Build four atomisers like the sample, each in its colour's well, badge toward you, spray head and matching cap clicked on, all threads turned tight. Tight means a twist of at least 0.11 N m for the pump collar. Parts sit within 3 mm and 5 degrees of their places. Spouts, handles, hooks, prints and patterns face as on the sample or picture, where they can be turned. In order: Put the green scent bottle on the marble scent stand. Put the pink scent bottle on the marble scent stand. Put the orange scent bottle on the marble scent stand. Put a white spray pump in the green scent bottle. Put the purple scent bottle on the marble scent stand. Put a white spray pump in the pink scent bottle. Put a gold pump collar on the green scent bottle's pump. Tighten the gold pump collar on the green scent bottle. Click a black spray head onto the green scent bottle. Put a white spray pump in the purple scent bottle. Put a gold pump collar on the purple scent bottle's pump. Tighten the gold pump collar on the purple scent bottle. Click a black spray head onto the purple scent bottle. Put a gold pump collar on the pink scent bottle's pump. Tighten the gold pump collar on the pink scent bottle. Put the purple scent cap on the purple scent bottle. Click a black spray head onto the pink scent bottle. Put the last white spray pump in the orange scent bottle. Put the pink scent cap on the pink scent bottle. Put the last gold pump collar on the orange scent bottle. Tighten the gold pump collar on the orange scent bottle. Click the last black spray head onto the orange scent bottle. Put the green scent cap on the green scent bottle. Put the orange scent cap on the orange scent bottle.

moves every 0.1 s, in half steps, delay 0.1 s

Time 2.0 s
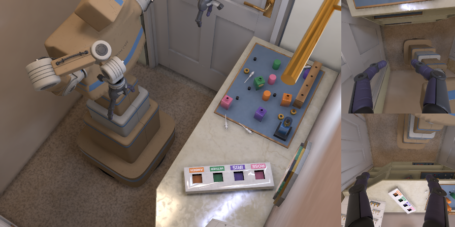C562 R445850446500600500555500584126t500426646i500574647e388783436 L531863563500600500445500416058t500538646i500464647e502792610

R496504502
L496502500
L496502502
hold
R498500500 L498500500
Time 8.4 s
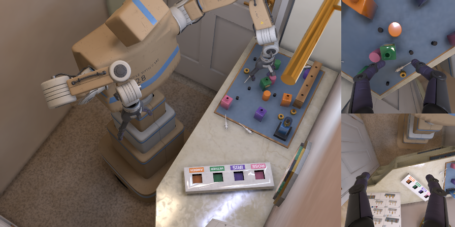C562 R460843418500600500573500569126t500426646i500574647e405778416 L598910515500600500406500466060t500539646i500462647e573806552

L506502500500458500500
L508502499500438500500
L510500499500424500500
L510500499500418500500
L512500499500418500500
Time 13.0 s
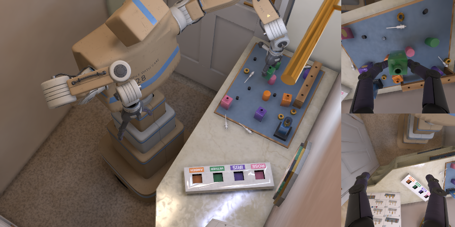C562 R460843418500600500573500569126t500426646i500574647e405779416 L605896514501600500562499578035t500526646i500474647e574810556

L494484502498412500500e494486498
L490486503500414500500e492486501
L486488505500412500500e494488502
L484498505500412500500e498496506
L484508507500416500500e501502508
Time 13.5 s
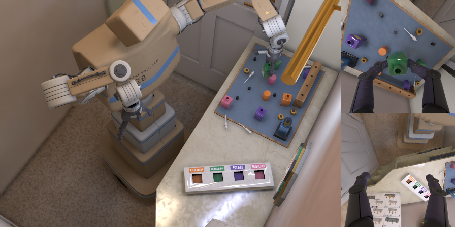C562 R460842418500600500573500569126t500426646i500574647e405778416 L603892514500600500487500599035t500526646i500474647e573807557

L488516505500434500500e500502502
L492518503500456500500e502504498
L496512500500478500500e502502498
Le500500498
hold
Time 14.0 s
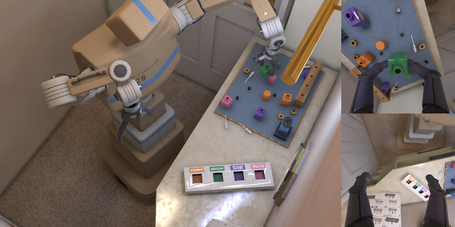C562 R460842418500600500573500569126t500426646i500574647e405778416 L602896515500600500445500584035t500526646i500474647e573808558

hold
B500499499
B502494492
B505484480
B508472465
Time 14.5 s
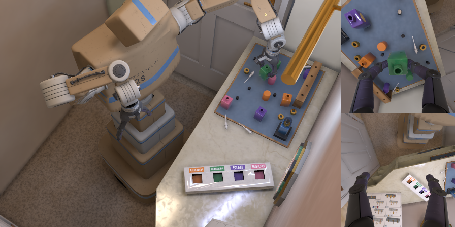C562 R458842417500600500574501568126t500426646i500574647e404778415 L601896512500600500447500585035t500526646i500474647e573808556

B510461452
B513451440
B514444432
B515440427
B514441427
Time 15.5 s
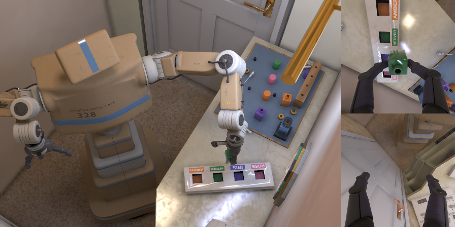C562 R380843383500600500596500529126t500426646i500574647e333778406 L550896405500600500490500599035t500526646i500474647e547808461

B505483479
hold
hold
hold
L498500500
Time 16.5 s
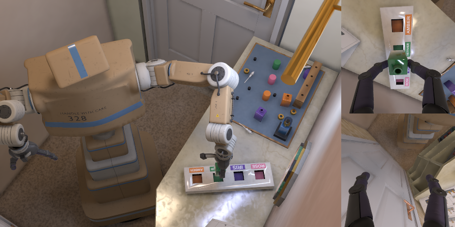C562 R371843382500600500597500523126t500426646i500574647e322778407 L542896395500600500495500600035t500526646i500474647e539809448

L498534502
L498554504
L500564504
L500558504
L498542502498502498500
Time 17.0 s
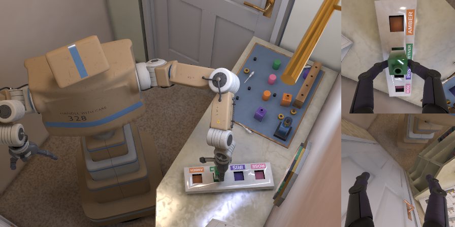C562 R371843382500600500597500523126t500426646i500574647e322778407 L542908396500600500495500600035t500526646i500474647e541814446

L498522502
hold
hold
hold
L498504502
L498506502502500500500
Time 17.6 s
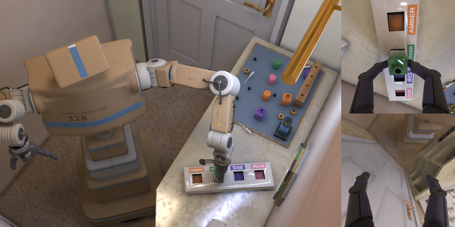C562 R371842382500600500597500523126t500426646i500574647e322778407 L542912396501600499496501600035t500526646i500474647e542816445

L498508502
L498508502
L498514502
L498518502
L498518502
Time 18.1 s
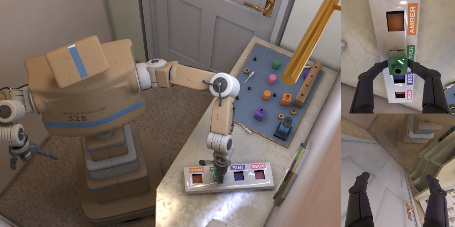C562 R371842382500600500597500523126t500426646i500574647e322778407 L542915396501600500496500600035t500526646i500474647e541817443

L498516502
L498514502
L498510502
hold
hold
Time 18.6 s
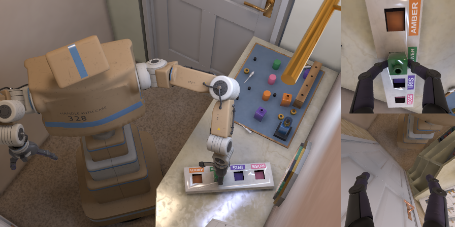C562 R371842382500600500597500523126t500426646i500574647e322778407 L542919396501600500496500600035t500526646i500474647e542820442

hold
Lt500495499i500507498
L498494500t500501500i500501500
L498476502t500502500i500498500
L498456502t500504500i500496500
L499442508t500510500i500489500
L501440520500502500500t500510500i500488500
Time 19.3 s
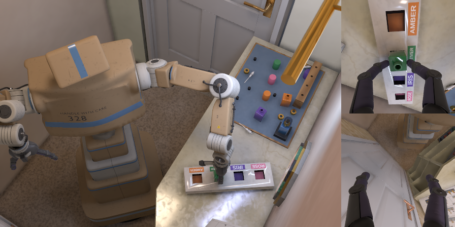C562 R371842382500600500597500523126t500426646i500574647e322778407 L542914396501600500496500600040t500528646i500472647e541817444

L508452554500508500500t500508500i500492500
L514470587502516500500
L520486611502522500500
L521496619502524500500e522508611
L516502609502524500500e509504600
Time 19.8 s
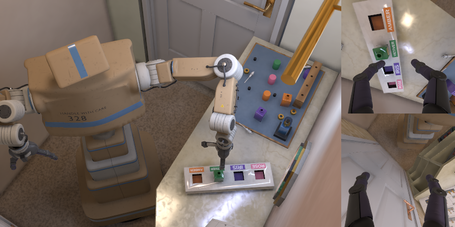C562 R371843382500600500597500524126t500426646i500574647e322778407 L545903412501600499506501600060t500538646i500462647e547814463

L513502597502522500500e503508590
L515502595502524500500e492496585
L515502599502526500500e476468580
L516502603502524500500e464452577
L516502611502526500500
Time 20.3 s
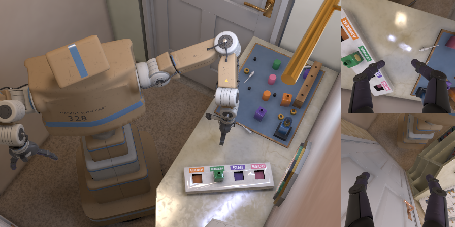C562 R371842382500600500597500523126t500426646i500574647e322779407 L549903439500600499528501596060t500539646i500462647e546814489

L519502619502528500500
L519500625502528500500
L519502627502528500500e443474572
L517508621502526500500e450486562
L516516613502522500500
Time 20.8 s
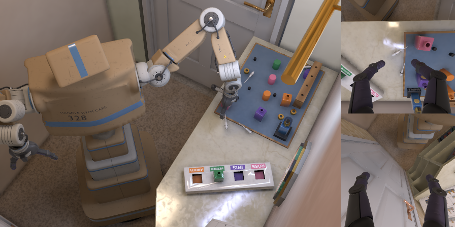C562 R371842382500600500597500523126t500426646i500574647e322779407 L555903470500600499551501586060t500539646i500462647e532803510

L512526585502516500500
L506536550502508500500
L502528522
L499512508502502498500
hold
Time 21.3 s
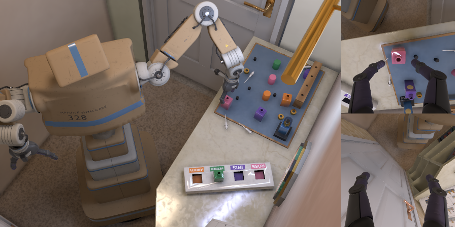C562 R371843382500600500597500523126t500426646i500574647e322778407 L558909488500600499561501579060t500539646i500462647e527805517

hold
L498514500t500496500i500504500
L498530500t500495500i500505500
L498544500t500495500i500505500
L498548500500500500500t500495500i500505500
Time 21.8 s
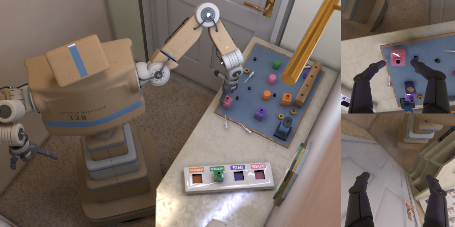C562 R371843382500600500597500523126t500426646i500574647e322778407 L557913488500600500562500579055t500536646i500464647e528806517

L498538500t500495500i500505500
L498524500t500495500i500505500
L498512502t500495500i500506500
Lt500495500i500506500
Lt500495500i500506500
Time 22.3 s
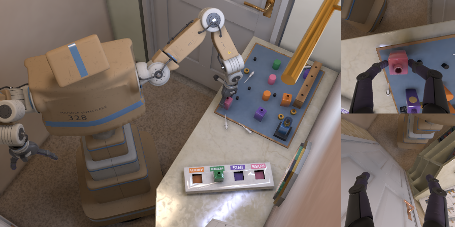C562 R371842382500600500597500523126t500426646i500574647e322778407 L558921488500600500562500579041t500529646i500471647e532811516

Lt500499500i500501500
Lt500496499i500506498
L498498500t500493498i500511497
L498484500t500490497i500515496
L500466498500498500500i500514496
L505460488500490500500t500490497i500514496
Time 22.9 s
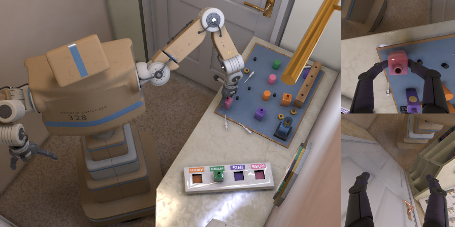C562 R371843382500600500597500523126t500426646i500574647e322778407 L558920488500600500562500579036t500526646i500474647e532810516

L512462471500480500500
L526472448500460500500
L539480427500442500500
L544490415500430500500
L544494413500424500500
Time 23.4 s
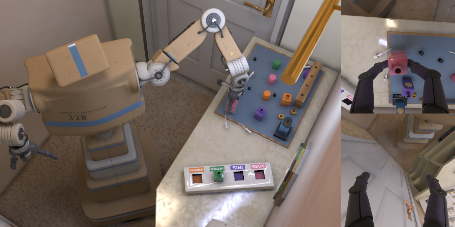C562 R371842382500600500597500523126t500426646i500574647e322778407 L564911477500600500537500593035t500526646i500474647e535810511

L544496411498418498500
L546494412500420498500e542546437
L544494415500428498500e537536425
L538496421500438498500e529530424
L530498438498456498500e519520434
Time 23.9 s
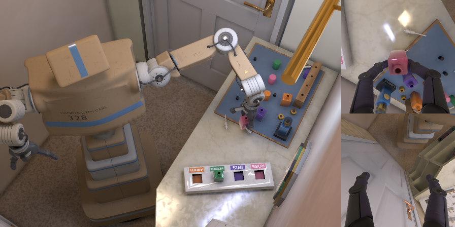C562 R371842382500600500597500523126t500426646i500574647e322779407 L576909454499600501468499595035t500526646i500474647e547821494

L521498452498470498500e510506449
L512496471498484498500e504496468
Le501496486
hold
hold
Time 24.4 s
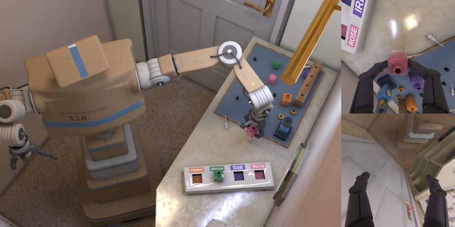C562 R371843382500600500597500524126t500426646i500574647e322779407 L582909443499600501445499584035t500526646i500474647e550824483

hold
hold
hold
L496500502
hold
hold
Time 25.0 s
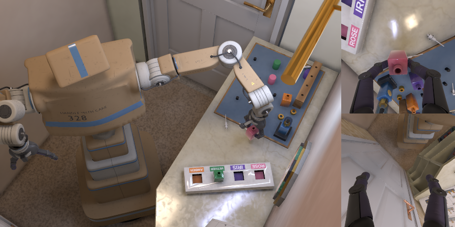C562 R371842382500600500597500523126t500426646i500574647e322778407 L581909443500600500446500584035t500526646i500474647e550824483

hold
B497503494
B491509483
B484516469
B478523456
B473529445
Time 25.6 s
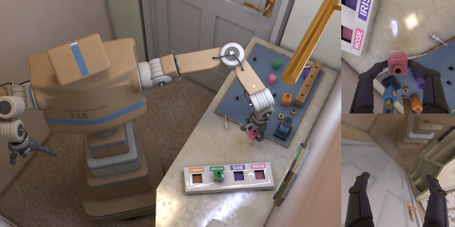C562 R370843388500600500598500519126t500426646i500574647e322778416 L583909438500600500450500587035t500526646i500474647e553824480

B469534435
B466538430
B465539428
B465538429
B467536432
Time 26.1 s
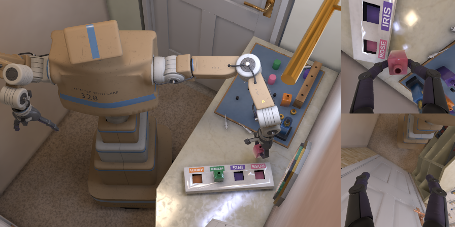C562 R368842419500600500600500495126t500426646i500574647e328778457 L587909419500600500472500596035t500526646i500474647e568824465

B470533439
B474528447
B480520461
B487513474
B494507488
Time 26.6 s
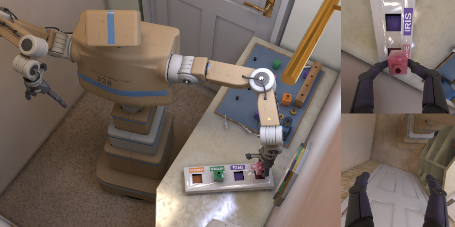C562 R373842446500600500597500475126t500426646i500574647e341779491 L587909400500600500492500600035t500526646i500474647e578824450

hold
hold
hold
hold
hold
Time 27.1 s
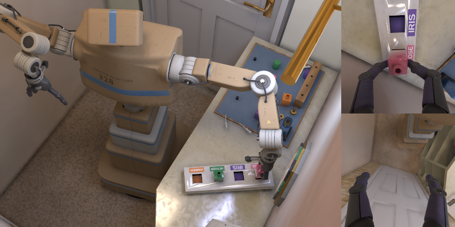C562 R373843448500600500596500472126t500426646i500574647e343779495 L586909398500600500494500600035t500526646i500474647e579824448

hold
hold
L500506504
L502514504e498498496
L502518504e498498496
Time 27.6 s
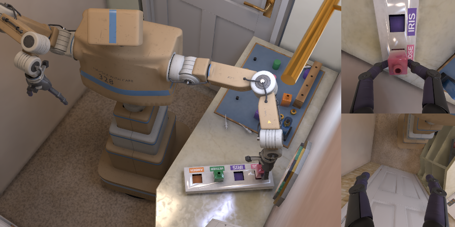C562 R374843449500600500596500472126t500426646i500574647e343778495 L587910398500600500494500600035t500526646i500474647e579824448

L500516504e498498496
L498512502e498498496
L498510502e498500494
L498514502e500504496
L498518502
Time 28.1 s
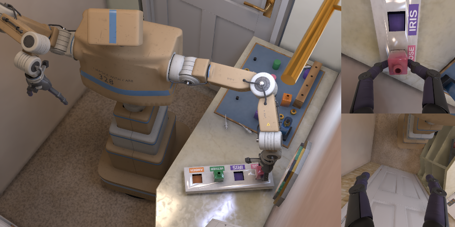C562 R374842449500600500596500472126t500426646i500574647e343779495 L587914398500600500494500600035t500526646i500474647e579824447

L500518504
L500516504
L498512502
L498510502
hold
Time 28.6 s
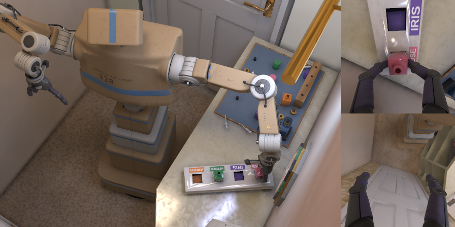C562 R374842449500600500596500472126t500426646i500574647e343778495 L587919398500600500494500600035t500526646i500474647e579827447

hold
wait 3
Lt500495499i500507498
L498494504t500501500i500501500
L498474504t500502500i500498500
L498452502t500504500i500496500
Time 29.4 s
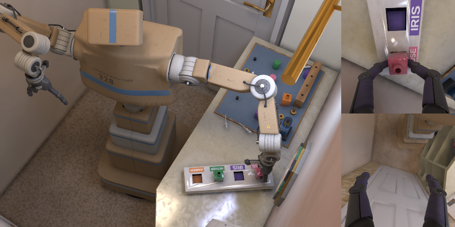C562 R374843449500600500596500472126t500426646i500574647e343778495 L587918398500600500494500600037t500527646i500473647e579827447

L498436506t500510500i500490500e488446507
L501428510500502500500t500512500i500489500e485436509
L505436518500512500500t500508500
L510450527500524500500
L520456549500546500500
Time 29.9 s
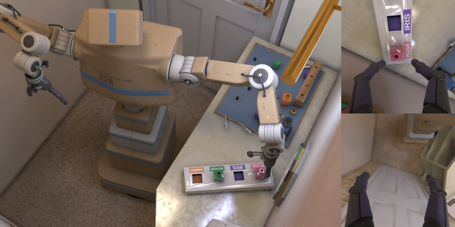C562 R374843449500600500596500472126t500426646i500574647e343778495 L588902400500600500500500600060t500539646i500463647e577816450

L529456570500566500500
L534466586502580500500
L539480591502588500500
L539492589502590500500
L534498584500588500500
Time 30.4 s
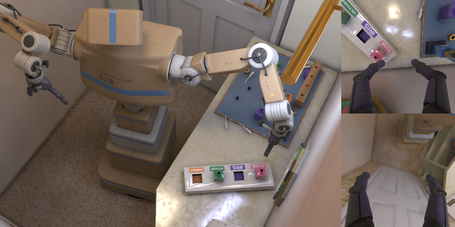C562 R374842449500600500596500472126t500426646i500574647e343778495 L597893419500600500562501579061t500539646i500462647e576805466

L534500582500590500500
L534502580502590498500
L534502578502592498500
L531500574500590500500
L531500574500590500500
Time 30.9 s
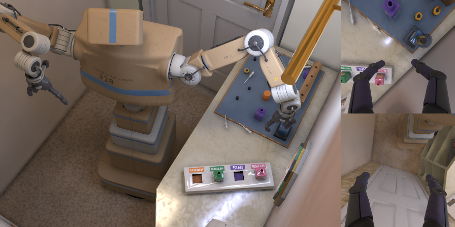C562 R374843449500600500596500472126t500426646i500574647e344779495 L606893440500600500600500508061t500539646i500462647e573798478

L532500576500590498500
L532500576500588498500
L532500576500590500500
L532500576500590500500
L534502580500590498500
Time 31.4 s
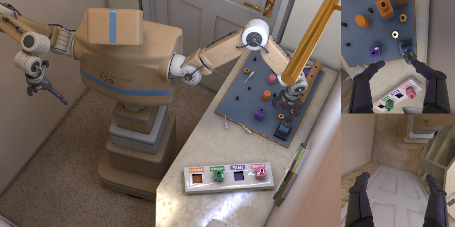C562 R374843449500600500596500472126t500426646i500574647e344779495 L615893460500600500574500432061t500539646i500462647e569794483

L536506586500590498500
L538510587500590498500
L538524587500588500500
L534540584500580500500
L527550564500566498500
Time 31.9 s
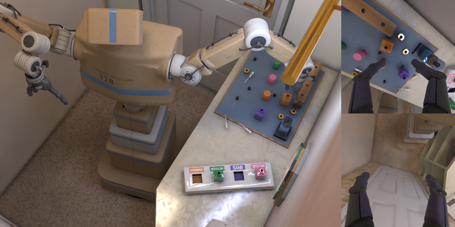C562 R374843449500600500596500472126t500426646i500574647e344779495 L625897482499600500501500400061t500539646i500462647e571796485

L517552541500546498500
L508550522502524498500
L501544510
L500526504
L498510502
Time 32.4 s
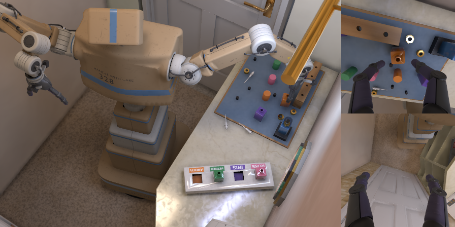C562 R374842449500600500596500472126t500426646i500574647e343779495 L628909490500600500472500404061t500539646i500462647e577806486

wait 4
L500500502
hold
hold
hold
Le499502512
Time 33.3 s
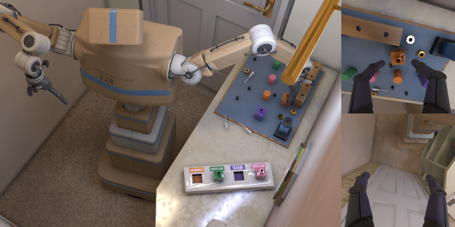C562 R374842449500600500596500472126t500426646i500574647e343779495 L628910490500600500473500404061t500539646i500462647e577807486

Le498506526
Le498510534
L498502500e500514534
Le500518532
Le502522528
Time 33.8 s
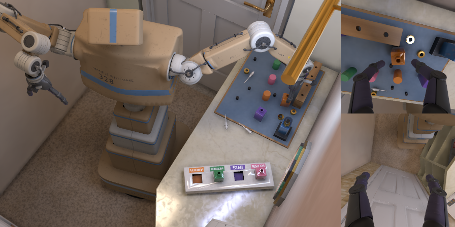C562 R374842449500600500596500472126t500426646i500574647e343778495 L628910490500600500473500404061t500539646i500462647e577809493

Lt500496500i500504500e502526528
L498510502t500495500i500505500
L498524502500502500500t500495500i500505500
L498538500t500495500i500505500
L496548500t500494500i500505500
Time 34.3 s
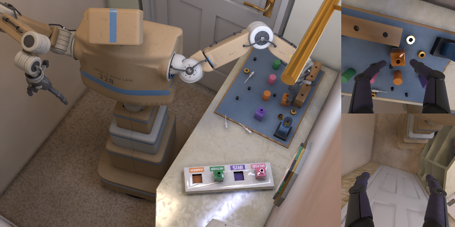C562 R374842449500600500596500472126t500426646i500574647e343779495 L628912490500600500472500404053t500535646i500465647e578815499

L496542502i500505500
L498530502500500500500t500494500i500506500
Lt500494500i500506500
L498504500t500494500i500506500
Lt500498499i500502499
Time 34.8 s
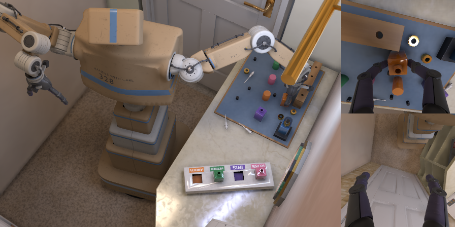C562 R374842449500600500596500472126t500426646i500574647e343779495 L628921490500600500472500404038t500527646i500472647e580821498

Lt500496498i500508497
Lt500493497i500513496
Lt500491497i500515496
L498482502
L496456500
L483426489t500491498i500513497
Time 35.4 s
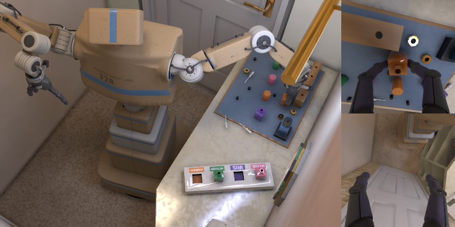C562 R374842449500600500596500472126t500426646i500574647e343779495 L628920490500600500472500404035t500526646i500474646e580820498

L466404472500498500500
L440408450500494500500
L419432432500494502500
L406458421498492502500e469464518
L399480413498492502500e491510535
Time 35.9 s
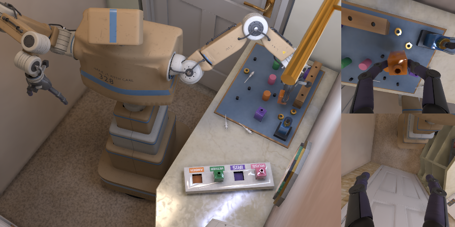C562 R374842449500600500596500472126t500426646i500574647e343778495 L617899480501600500475501403035t500525646i500474647e571802500

L400492415500492502500e506528526
L400498415500490502500
L398500415498490502500
L393500412498490502500
L395500413500490502500
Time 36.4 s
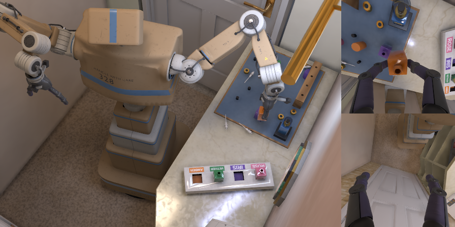C562 R374842449500600500596500472126t500426646i500574647e344779495 L591896457501600500483500402035t500525646i500474647e571804502

L397502413500490502500
L397502411498490502500
L397502413498488502500e520510396
L398502415498488502500e508504385
L398500415498490502500e495506376
